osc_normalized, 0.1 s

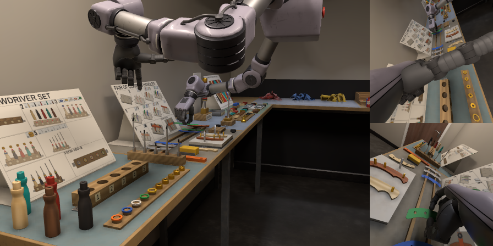R 490 -324 908, 0 0 -100, 23 97 0, 8, tips 15 29 108, 22 60 110, 5 43 68, -12 41 60, -27 38 55. L 390 329 1123, -9 15 -99, -49 85 17, 76, tips 122 -1 32, 30 -143 97, 5 -40 64, -11 -38 59, -27 -36 55. Base. Camera -73 1118 1196, 36 -92 -18, -93 -37 0

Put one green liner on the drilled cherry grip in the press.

[-0.098, 0.070, 0.035, 0.000, 0.000, 0.000, 1.00, 0.000, 0.000, 0.000, 0.000, 0.000, 0.000, 0.000, 0.000, 0.000, 0.000, 0.000, 0.000, 0.000, 0.000, 0.000, 0.000, 0.000, 0.000, 0.000, 0.000, 0.000, -0.58, 0.000, 0.000, 0.000, 0.000, 0.000, 0.000, 0.000, 0.000, 0.000, 0.000, 0.000, 0.000, 0.000, 0.000, 0.000, 0.000, 0.000, 0.000]
